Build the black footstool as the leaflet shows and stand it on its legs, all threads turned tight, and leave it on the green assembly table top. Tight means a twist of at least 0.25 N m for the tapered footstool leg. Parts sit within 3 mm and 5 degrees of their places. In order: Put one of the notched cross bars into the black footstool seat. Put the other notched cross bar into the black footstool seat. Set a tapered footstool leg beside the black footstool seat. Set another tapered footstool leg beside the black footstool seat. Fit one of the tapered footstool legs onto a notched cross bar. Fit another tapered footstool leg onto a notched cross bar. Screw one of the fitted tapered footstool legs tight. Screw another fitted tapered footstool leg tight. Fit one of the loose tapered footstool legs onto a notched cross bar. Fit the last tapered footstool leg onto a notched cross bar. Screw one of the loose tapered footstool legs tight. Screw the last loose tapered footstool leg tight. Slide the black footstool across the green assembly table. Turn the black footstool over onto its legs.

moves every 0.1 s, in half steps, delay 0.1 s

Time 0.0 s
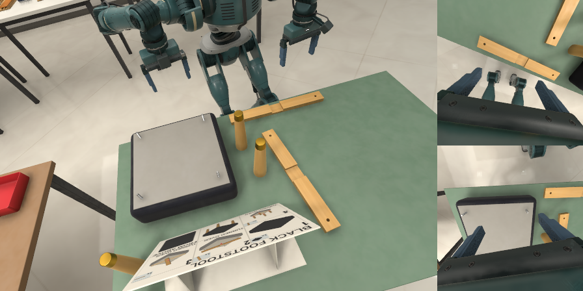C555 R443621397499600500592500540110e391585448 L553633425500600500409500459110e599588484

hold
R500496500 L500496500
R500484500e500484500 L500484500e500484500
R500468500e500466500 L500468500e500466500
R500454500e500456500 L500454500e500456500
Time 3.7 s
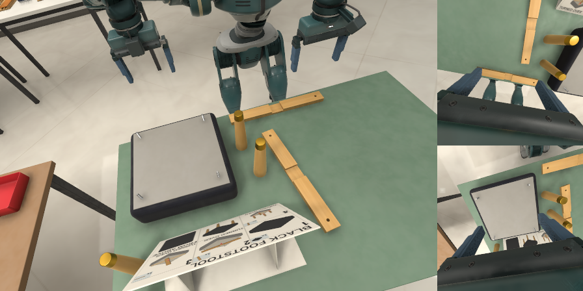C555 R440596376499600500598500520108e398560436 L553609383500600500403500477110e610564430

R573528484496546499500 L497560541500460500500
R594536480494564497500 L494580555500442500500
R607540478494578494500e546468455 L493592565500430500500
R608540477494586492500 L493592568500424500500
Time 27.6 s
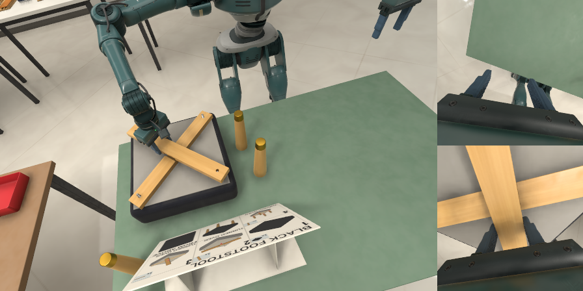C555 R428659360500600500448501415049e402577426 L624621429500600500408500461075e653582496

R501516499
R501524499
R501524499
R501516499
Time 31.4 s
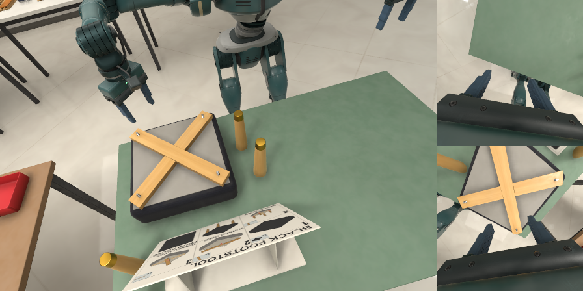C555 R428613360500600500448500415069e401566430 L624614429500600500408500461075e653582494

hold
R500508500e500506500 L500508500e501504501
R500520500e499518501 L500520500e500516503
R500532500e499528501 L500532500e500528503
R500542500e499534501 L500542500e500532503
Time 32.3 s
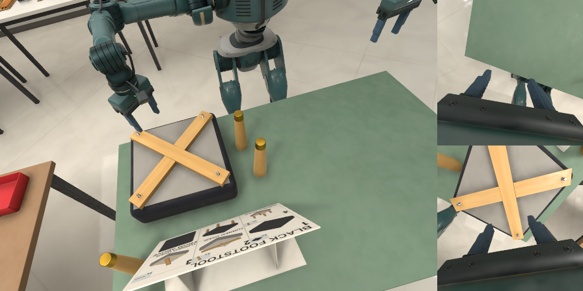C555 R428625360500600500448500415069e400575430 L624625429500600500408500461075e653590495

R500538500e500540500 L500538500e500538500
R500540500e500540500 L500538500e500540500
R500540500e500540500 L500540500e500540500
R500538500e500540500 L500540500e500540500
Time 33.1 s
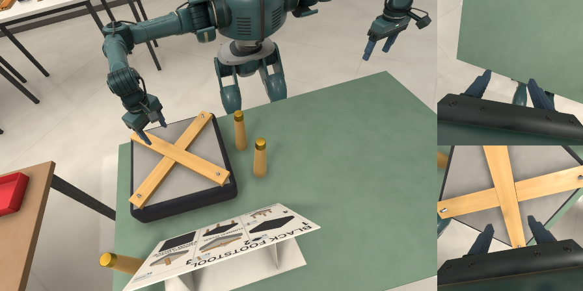C555 R428643360500600500448500415069e400593430 L624643429500600500408500461075e653607495

R500530500e500534500 L500532500e501534499
R500520500e500530500 L500520500e501532496
hold
L500502500
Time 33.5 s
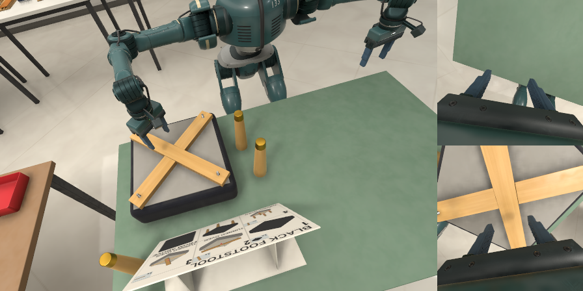C555 R428648360500600500448500415069e401601430 L624648429500600500408500461075e653616495

hold
hold
hold
hold
B500498500
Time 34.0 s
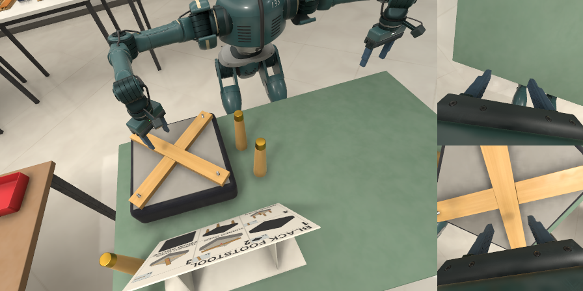C555 R428648360500600500448500415069e401600430 L624648429500600500408500461075e653616495

B501494500
B503490500
B505487500
B506484500
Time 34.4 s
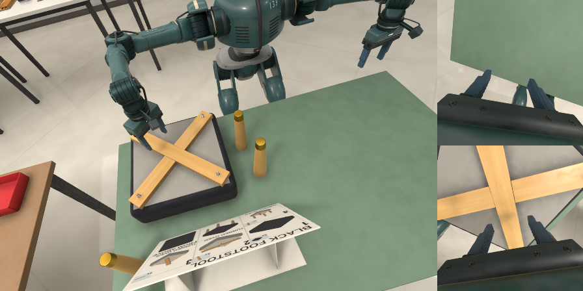C555 R425648359500600500448500415069e398600429 L621648428500600500408500461075e651616494

B507480500
B508477500
B508475499
B509472499
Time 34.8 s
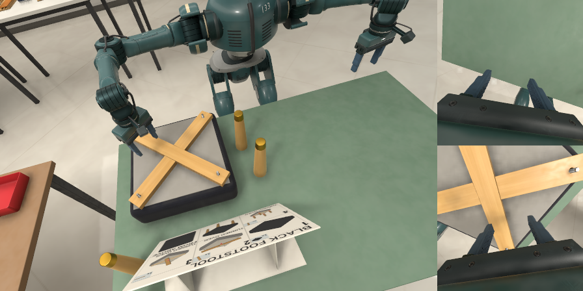C555 R417648354500600500448500415069e391600424 L613648423500600500408500461075e643616489

B510470500
R499502499 B511468500
B512466500
B513464499
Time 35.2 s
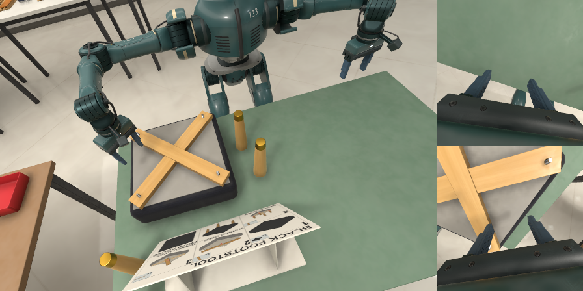C555 R404648346500600500447500415069e379600418 L601648415500600500408500462075e632616482

B513463499
B513462500
B513462500
B513462500
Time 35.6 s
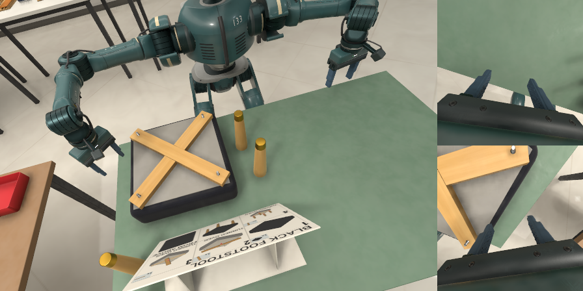C555 R389648337500600500447500415069e364600409 L586648406500600500408500462075e617616473

B513462499
L500500500 B513462499
B513463499
B512464500
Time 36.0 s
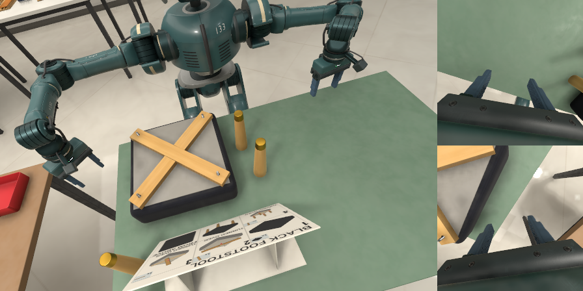C555 R372648327500600500447500415069e345600398 L569648395500600500408500462075e598616461

B512465500
B511467500
B511469500
B510471500
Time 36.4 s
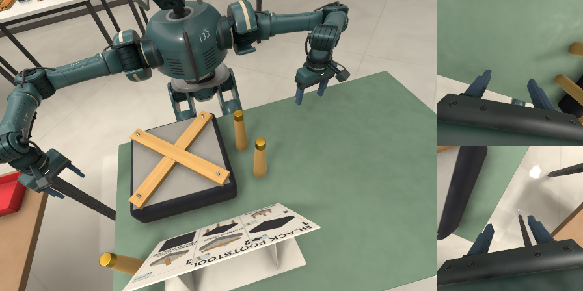C555 R360648320500600500447500415069e335600391 L557648388500600500408500462075e588616455

B509474499
B508477499
B507480500
B506482500
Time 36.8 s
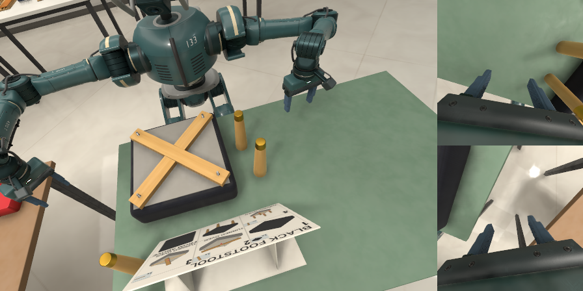C555 R350648314500600500447500415069e324600385 L547648382500600500407500462075e577616448

B505486500
B503489500
B502493500
hold
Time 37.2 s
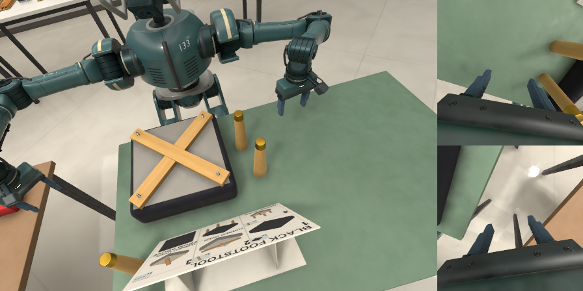C555 R345648311500600500447500415069e318600382 L541648379500600500407500462075e571616445

hold
hold
hold
R501500499500500500495
R517496491497504500500
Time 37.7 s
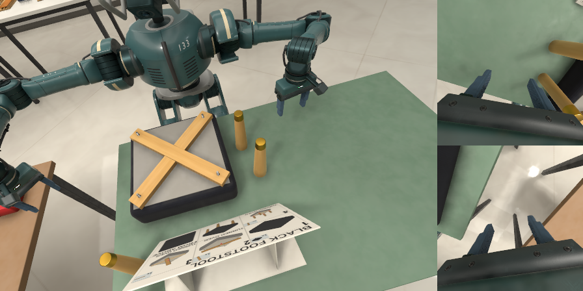C555 R344648311500600500447500415069e318600381 L541648379500600500407500462075e571616444

R535492481493512499500
R563486466487522496500
R587482453483530495500
R598478444477536492500
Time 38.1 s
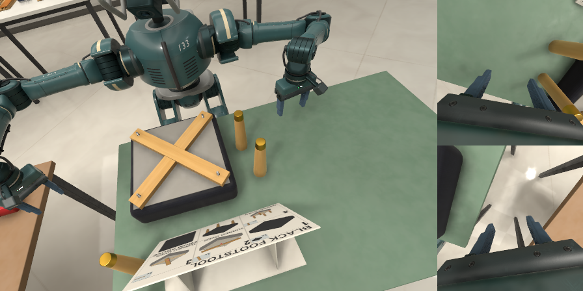C555 R352646307501600495440497420064e320599378 L541648379500600500407500462075e571616444

R599476443474540489500
R601476444474542486500
R601476444476544485500e547478462
R602476443476542482500e550476465
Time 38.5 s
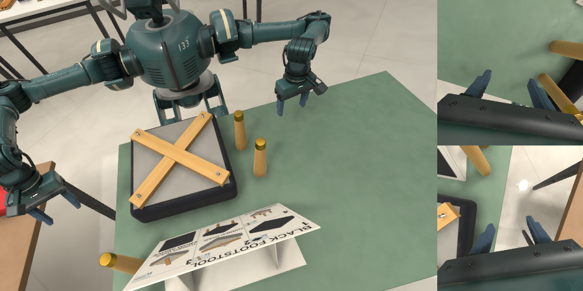C555 R377641293505596474416490446064e332594368 L541648379500600500407500462075e571616444

R598476444476540479500e553480465
R598476444478536479500e559484465
R592476447481532482500e563486466
R571482460486522486500
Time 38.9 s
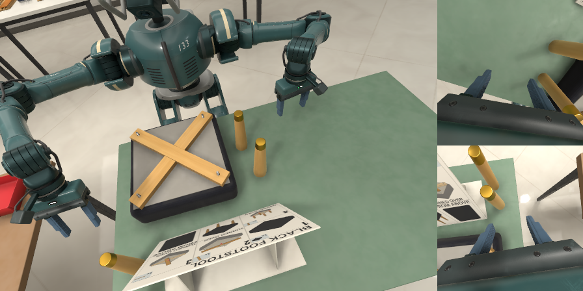C555 R396636283508591459404495471064e341590362 L541648379500600500407500462075e571616444

R546490475490512490500
R521494487494506494500
R506498497499502499500
hold
